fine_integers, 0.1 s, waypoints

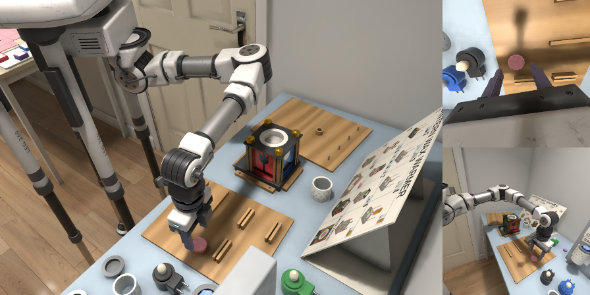R 473 -414 70, -1 0 -100, 34 94 0, 58. Base. Camera 647 -860 754, -15 73 -66, 99 13 -8
47253,-41408,6991,-5329,-30884,-35,5771,0,0,0

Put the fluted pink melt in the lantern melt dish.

47246,-41374,6269,-5487,-30881,-60,5771,-48,-43,-6
